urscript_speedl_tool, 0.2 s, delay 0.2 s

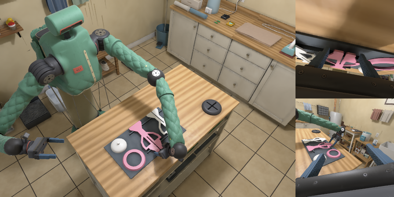R -444 955 497, 100 9 1, 4 -40 -91, 110. L 91 1209 625, -42 79 46, -74 0 -68, 78. Base. Camera 2124, 1 75 66, 100 -1 0

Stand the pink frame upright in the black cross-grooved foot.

speedl(in_tool([0.000, 0.000, 0.000, 0.00, 0.00, 0.00]), a=5) # right
rq_move(0) # right
speedl(in_tool([0.000, 0.000, 0.000, 0.00, 0.00, 0.00]), a=5) # left
rq_move(93) # left
set_base([0.000, 0.000, 0.00])
